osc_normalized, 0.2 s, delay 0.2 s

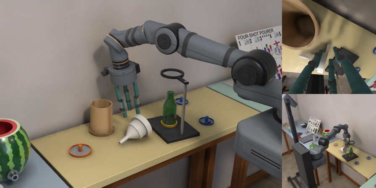R 691 129 85, -5 -20 -98, 89 -45 5, 44. Base. Camera -462 985 813, 72 -56 -41, -61 -79 3

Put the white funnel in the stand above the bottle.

[-0.010, -0.031, -0.145, 0.000, 0.000, 0.000, 0.47, 0.000, 0.000, 0.000]
